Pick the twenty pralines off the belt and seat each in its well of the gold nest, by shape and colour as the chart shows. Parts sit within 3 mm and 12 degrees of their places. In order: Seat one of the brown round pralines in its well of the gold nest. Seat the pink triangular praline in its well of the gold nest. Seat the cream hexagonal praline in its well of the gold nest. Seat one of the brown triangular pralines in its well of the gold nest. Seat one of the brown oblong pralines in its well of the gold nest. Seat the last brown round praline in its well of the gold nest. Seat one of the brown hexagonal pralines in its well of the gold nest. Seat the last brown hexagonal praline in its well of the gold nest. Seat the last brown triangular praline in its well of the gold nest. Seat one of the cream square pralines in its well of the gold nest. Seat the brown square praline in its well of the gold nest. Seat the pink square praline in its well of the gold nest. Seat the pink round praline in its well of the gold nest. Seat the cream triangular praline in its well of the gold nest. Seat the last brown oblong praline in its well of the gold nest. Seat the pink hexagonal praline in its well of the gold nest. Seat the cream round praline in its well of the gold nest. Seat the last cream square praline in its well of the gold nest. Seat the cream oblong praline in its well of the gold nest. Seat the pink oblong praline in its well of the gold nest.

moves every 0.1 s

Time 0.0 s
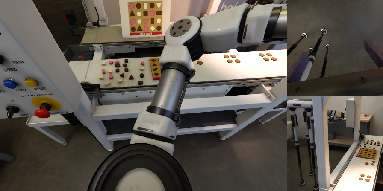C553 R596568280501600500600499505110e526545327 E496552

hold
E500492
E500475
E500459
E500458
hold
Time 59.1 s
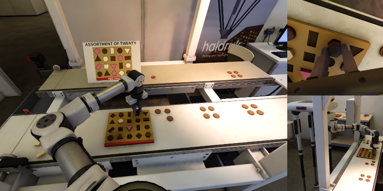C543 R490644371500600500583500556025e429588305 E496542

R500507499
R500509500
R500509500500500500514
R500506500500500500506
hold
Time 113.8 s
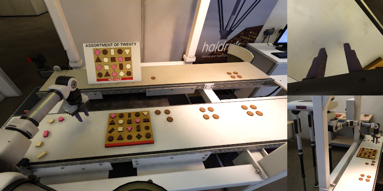C543 R417642359501600499548500588035e410585270 E496542

R448503508501483501500
R447504508500482501500
R448504508500482501500
R453505507500482501500
R460506506500482501500
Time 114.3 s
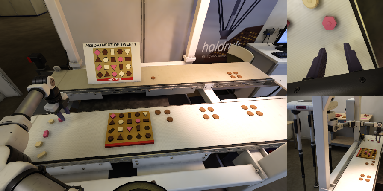C543 R387644364501600500514500599035e413586277 E496542

R470507505500483501500
R480508504500484501500
R490506502500490501500
R497502501500496501500
hold
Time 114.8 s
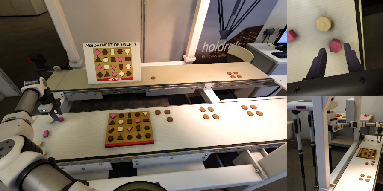C543 R378647365501600499492501600035e415587283 E496542

hold
R500505500
R501510500501499500500
R501513500
R500511500500500500500
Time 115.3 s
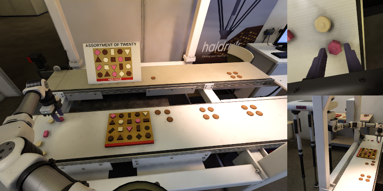C543 R378650366500600500491500600035e415588283 E496542

R500507500
hold
hold
R500500500500500500488
hold
hold
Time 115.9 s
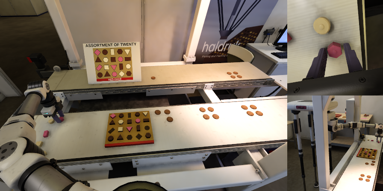C543 R378652366500600500492500600035e416589283 E496542

hold
hold
hold
R500498500
R500489500500500500496
R501480500
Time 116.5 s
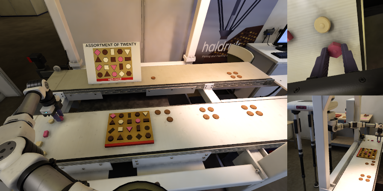C543 R378649366500600500492500600025e415588283 E496542

R508480498
R517485495
R529491491
R538493489
R546495487
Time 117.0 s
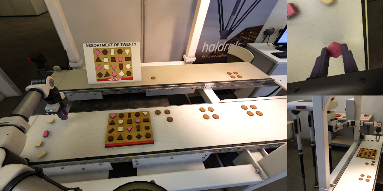C543 R392643362499600500492500600025e412585274 E496542

R551495485
R554496485e495506478
R554497485e496504482
R554498485e497502486
R553499484e498503490
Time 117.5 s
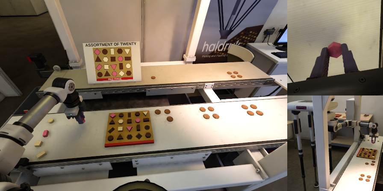C543 R420641353499600500492500600025e409585264 E496542

R554498485
R554500485
R554501485
R554501485
R554502485
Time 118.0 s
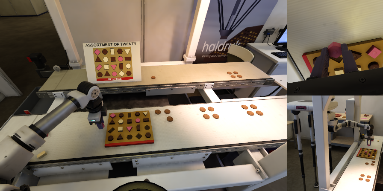C543 R445641346500600500492500600025e409586263 E496542

R553502485e502505510
R553503485e504507515
R552503485e505507518
R547505486500501500500
R541505488
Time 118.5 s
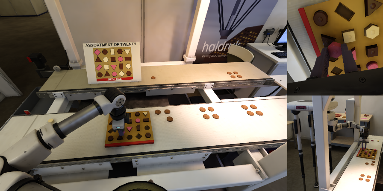C543 R474643337499600500493500600025e411589271 E496542

R531507491
R520508494
R510505497
hold
hold
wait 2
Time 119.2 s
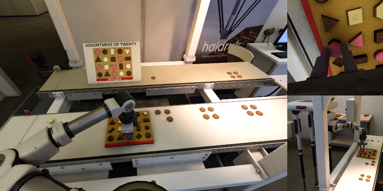C543 R481646335500600500493500600025e413591276 E496542

R499504500
R499508500
R500512500
R501512500500500500515
R500508500500500500506
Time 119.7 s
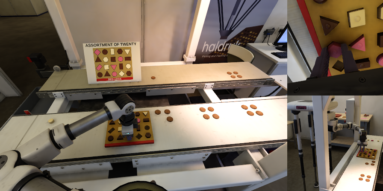C543 R481650335500600500493500600025e413592275 E496542

hold
hold
hold
hold
R501498500
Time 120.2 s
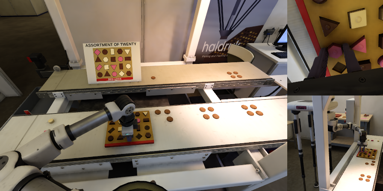C543 R481650335500600500492500600031e413593275 E496542

R500490500
R499483500500500500505
R492484502
R483490504500501500500
R470494507500502500500e494500482
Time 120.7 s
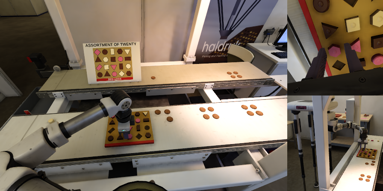C543 R476644336500600500494500600036e412589274 E496542

R461496509500503500500e493499478
R453497511500503500500e494496478
R448497512500503500500e494496477
R446497512500503500500
R446498512500503500500
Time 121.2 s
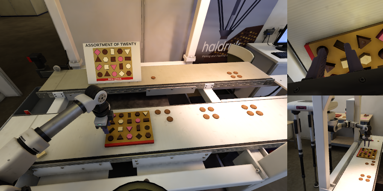C543 R450642342501600500499500600036e409588262 E496542

R447498512500504500500
R447498512500504501500
R446499512501503501500
R446500513501503500500
R447501513500503500500e501502504
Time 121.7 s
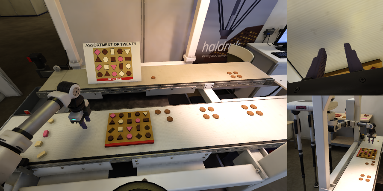C543 R422642349501600500506500600036e408586259 E496542

R447501512500504501500
R447502512500504501500
R446502512500503501500
R447502513500503501500
R447503513500503501500
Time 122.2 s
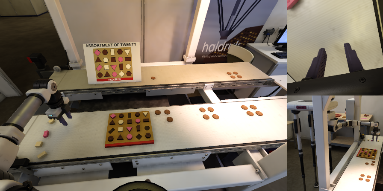C543 R394643355501600499512500599036e409586265 E496542

R447504513500504501500
R447505512500504501500
R452505511501503501500
R459506510501502501500
R470507508500502501500
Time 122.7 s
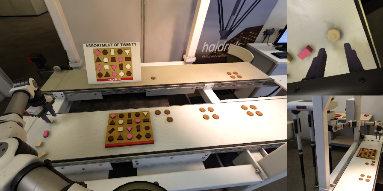C543 R369646361501600500517500598036e414585281 E496542

R480508506
R490506504
hold
hold
hold
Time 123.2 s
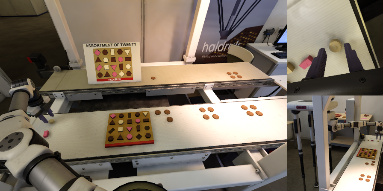C543 R366647362500600500518500598036e418586288 E496542

R501505500
R502510500
R502513500
R501511500
R500506500
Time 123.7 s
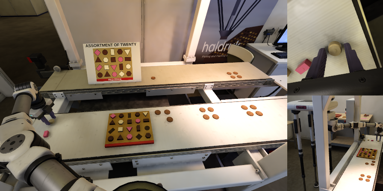C543 R366652362500600500518500598036e418588288 E496542

hold
hold
R500500500500500500488
hold
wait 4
R500500501500500500496
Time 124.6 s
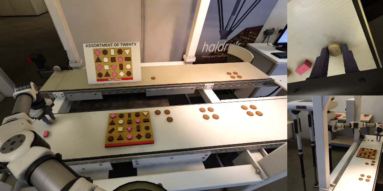C543 R366652362500600500518500598026e418588288 E496542

hold
R500498500
R500489500
R501480500
R508480499
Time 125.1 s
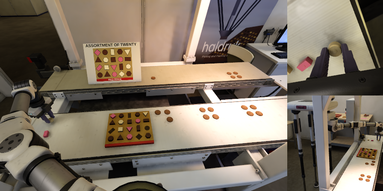C543 R366648362500600500518500598026e418586288 E496542

R517487498
R528493497
R539494497
R547495496e490504472
R552496495
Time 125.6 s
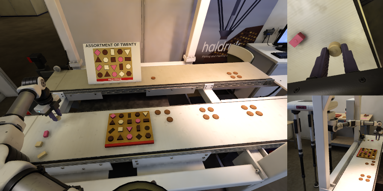C543 R382643361499600500518500598026e412585275 E496542

R554497495
R554496495
R554497495
R554498496
R554498496500500499500
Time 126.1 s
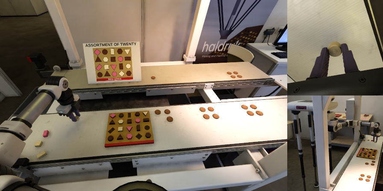C543 R411641358499600500518500598026e410585267 E496542

R554499495
R554499495
R555500496
R555500496e503504511
R554500495e504507513
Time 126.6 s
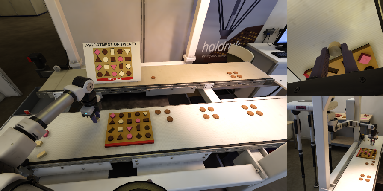C543 R439641355499600500518500598026e410585269 E496542

R553500495e505504516
R554501496e506501519
R554502496e507501521
R554502495e510503525
R553502495e511504526
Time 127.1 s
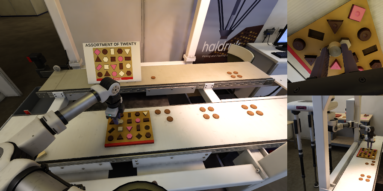C543 R467641352500600500518500598026e414586280 E496542

R553503495e513504528
R553503496e516503531
R553503496e518503532
R548504496e519505530
R540505496
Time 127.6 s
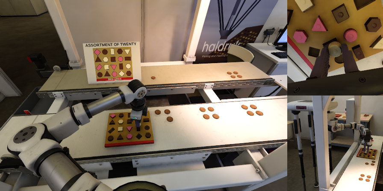C543 R495643350500600500518500598026e422588295 E496542

R530506497
R520506498
R510504499
hold
R500500500
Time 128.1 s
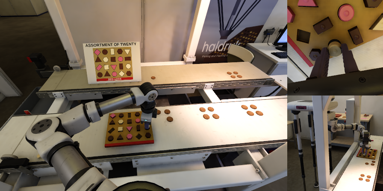C543 R504646349500600500518500598026e427590301 E496542

R500500500
R500501500
R500504500
R500508500
R500511500
R500511499500500500514
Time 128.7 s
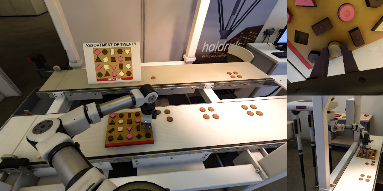C543 R504649349500600500518500598026e427591301 E496542

R500507499500500500506
R500503500
hold
R500499500
R500491500
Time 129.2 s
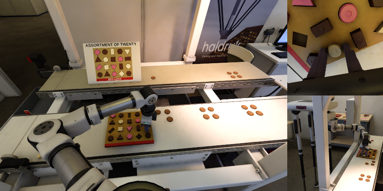C543 R504650348500600500518500598032e427592301 E496542

R499483500
R491484499
R481490497
R469494495500498500500
R459496493500497500500
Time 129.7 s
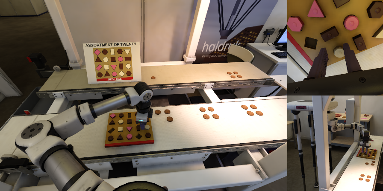C543 R497644347500600500517500599032e422588295 E496542

R450497492500497500500e477499460
R445497491500497500500e477501454
R443497490500497500500e480501453
R443497490500497500500
R443499491499497500500
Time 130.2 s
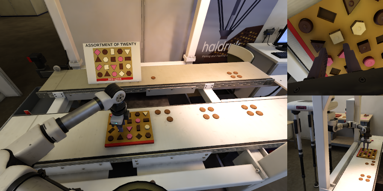C543 R472642343501600500512500599032e411588272 E496542

R442499491500497501500
R443499491500497501500
R443499490500497500500
R443500490500497500500e497502469
R443500490500496500500
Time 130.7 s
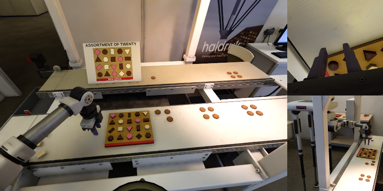C543 R441642338501600500507500600032e407587253 E496542

R443501491500496501500
R442501491500497501500
R443502490499497500500
R443502490500497500500
R443502491500497501500
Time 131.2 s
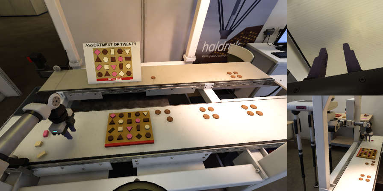C543 R408642333501600500500500600032e407586243 E496542

R443502490500497501500e500500496
R443503491500497501500e500503500
R444505491500497500500
R450505492500497500500
R457506493500497501500
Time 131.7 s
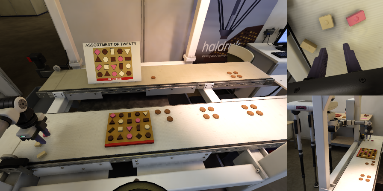C543 R381644329501600500495500600032e407586243 E496542

R468507495
R478508496500499501500
R489505499
hold
hold
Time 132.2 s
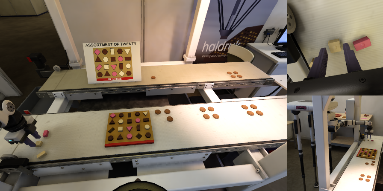C543 R368646327500600500493500600032e407587245 E496542

hold
R501505500
R501510500
R501513500
R500511500
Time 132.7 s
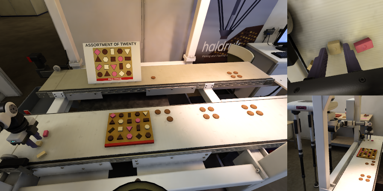C543 R369650327500600500493500600032e407588245 E496542

R500507500
hold
hold
R500500500500499500489
hold
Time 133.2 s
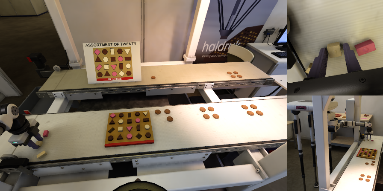C543 R369652327500600500492500600032e407589245 E496542

R500500500500500500500
hold
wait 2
R500498500500500500496
R500489500
R501480500
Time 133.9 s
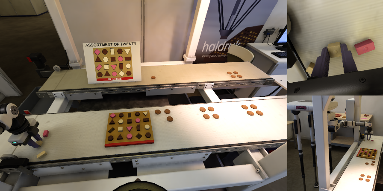C543 R369650327500600500492500600024e407588245 E496542

R509480501500502500500
R518486502500503500500
R531491502500505500500
R541493503500508499500
R550494504500510499500
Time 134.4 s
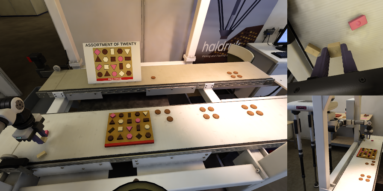C543 R381643328500600500500500600024e407585241 E496542

R556495505500510499500e501503492
R558496504500510500500
R558497505500510500500
R558499504499511499500
R558499505500511499500
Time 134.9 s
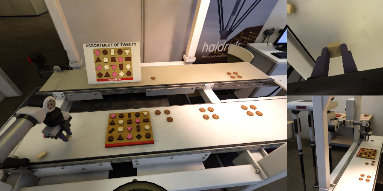C543 R408642330499600500516500599024e407586239 E496542

R558499505500511499500
R558499505500510499500
R558499505500510499500e500505521
R558500504500511500500
R558501504500511500500
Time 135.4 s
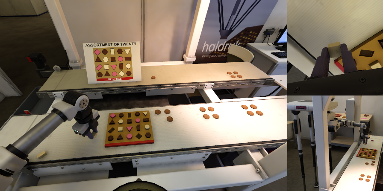C543 R438641332500600500535500594024e407586248 E496542

R557501505500510499500
R558502505500510499500
R558503505500511500500
R558503504500511500500e509505543
R556503504500510499500
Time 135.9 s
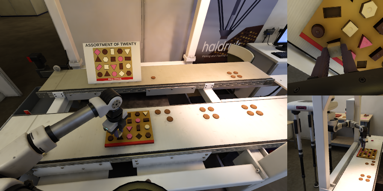C543 R469642334499600500553500585024e410586268 E496542

R551504504500509499500
R544505504500508500500
R533507503500506500500
R522507502500504500500
R510505501
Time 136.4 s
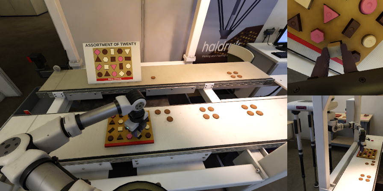C543 R492645336500600500565500576024e417588286 E496542

R503502500
hold
hold
hold
R500504500
R500508499500501500500
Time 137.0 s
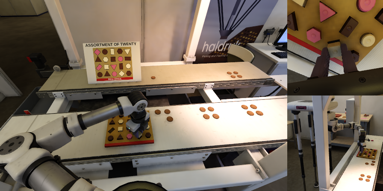C543 R493647336500600500565500576024e417588287 E496542

R500511499
R500511500500500500515
R500508500500500500505
hold
hold
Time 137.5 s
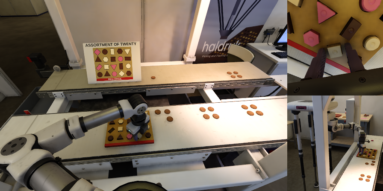C543 R493650335500600500565500576039e417590286 E496542

hold
hold
hold
hold
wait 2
R500498500
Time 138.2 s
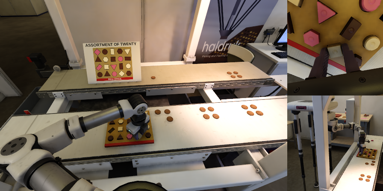C543 R493650335500600500565500576029e417590286 E496542

R500491500
R499484500500500500513e499497499
R492484499e496495493
R483490497e491497483
R472494494e487497472
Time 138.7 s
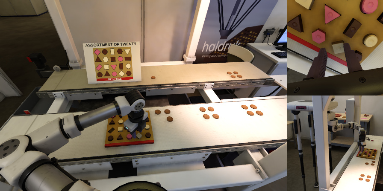C543 R491645335500600500566500576034e415588283 E496542

R463496492500501500500
R454496491
R449497490500501500500
R448497489500501500500
R448498489
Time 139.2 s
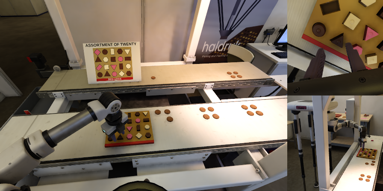C543 R469643331500600500567500575042e408586260 E496542

R448498490500501500500e496500458
R447499490e498501460
R448500489499501500500e499499463
R448500489e501498469
R448500490500501501500
